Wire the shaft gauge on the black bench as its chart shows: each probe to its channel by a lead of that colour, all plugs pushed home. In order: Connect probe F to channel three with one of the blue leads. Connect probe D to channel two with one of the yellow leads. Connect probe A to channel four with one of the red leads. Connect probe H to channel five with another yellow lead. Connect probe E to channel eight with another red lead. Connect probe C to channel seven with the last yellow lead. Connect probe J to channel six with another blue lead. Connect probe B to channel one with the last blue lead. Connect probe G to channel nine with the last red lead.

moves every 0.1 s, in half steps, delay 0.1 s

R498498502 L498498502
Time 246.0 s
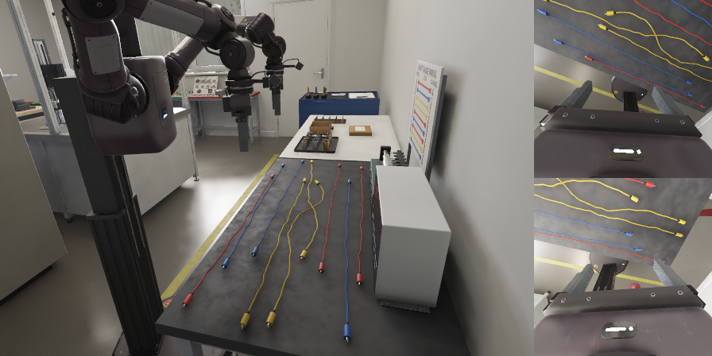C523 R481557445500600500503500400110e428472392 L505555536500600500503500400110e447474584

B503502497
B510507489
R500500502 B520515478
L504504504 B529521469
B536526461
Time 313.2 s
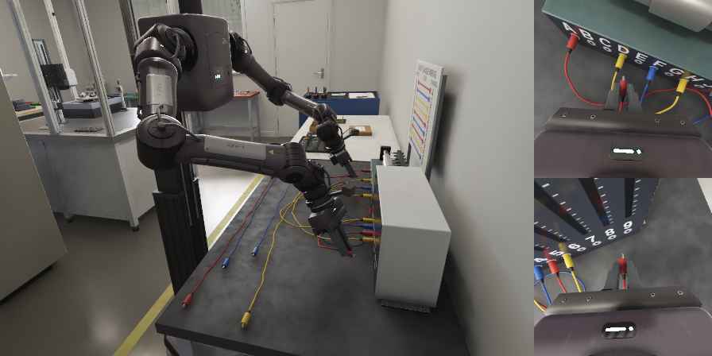C523 R543622411543587474448500414012e440542405 L580622531550586499497501400012e510547604

R521522494500466500500e517490496 L518524484498536502500
R521520494500474500500 L519522490498528500500
R517516496500482500500 L517518496500518500500
R508512499 L510512499500508500500
R504506498 L504506500
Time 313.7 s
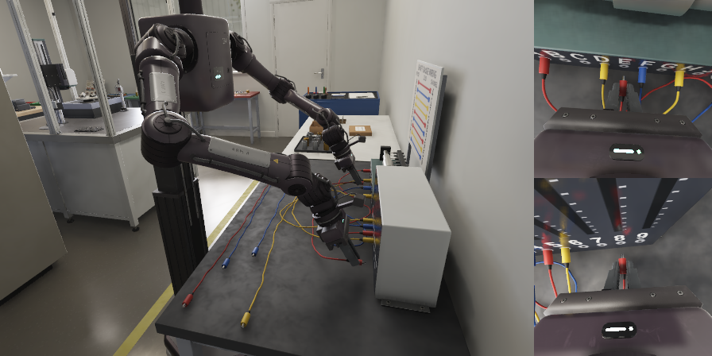C523 R548627409548587485471500404012e443540404 L585628528548587486472501404012e513544603

hold
hold
hold
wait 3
R498498504 L498500502
hold
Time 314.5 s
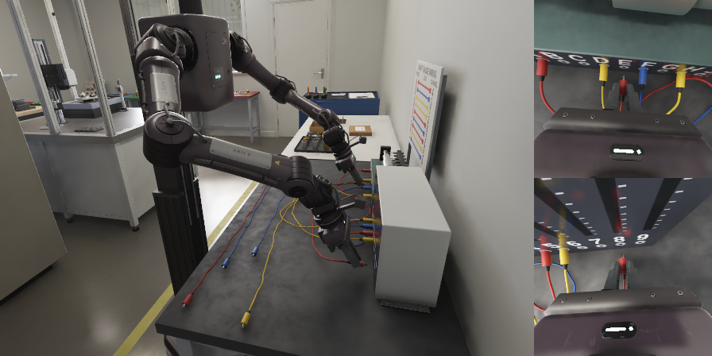C523 R549628409548587485471500404012e444540404 L585628527548587486472500404012e513544602

hold
hold
R506498499 L504496500e509494493
R515496495 L510496499
R517496496 L516496498
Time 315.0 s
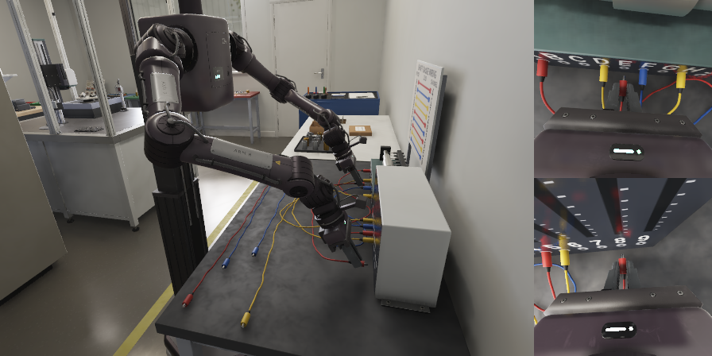C523 R550628409548587485471500404012e445541405 L586628527548587486472500404012e514544602

R517498496 L516500498
R517498496 L517498496
R519496496 L517498496
R521498494 L521496494
R525498493 L527496493
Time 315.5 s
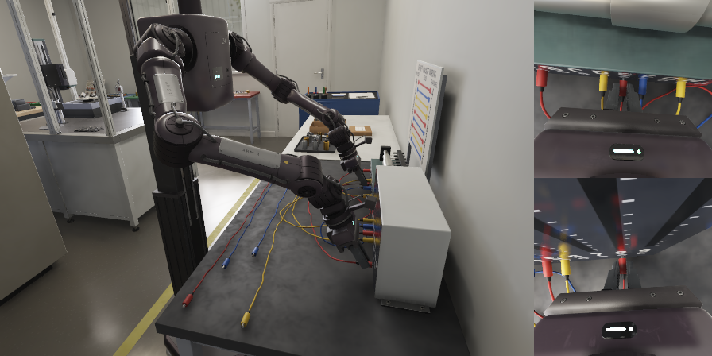C523 R554628407547587485471500404012e449541407 L590628526547587486471501404012e516544598

R527498493 L527498493
R527496493 L527498493
hold
hold
R510496497 L510498497
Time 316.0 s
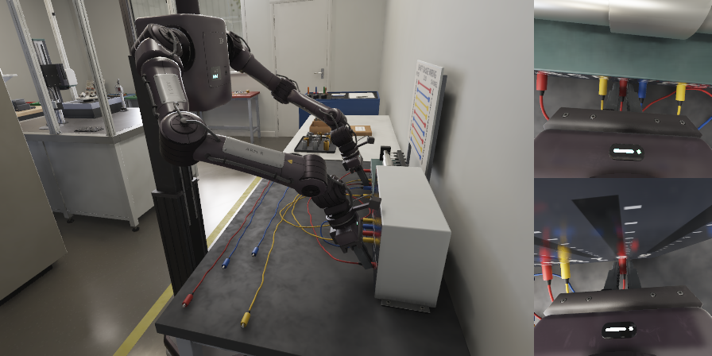C523 R555628407546588486471499404012e452542408 L591628526546588487471501404012e517544595

R504496498 L504498500
R500496500 L500498500
R498496502 L498496502
hold
hold
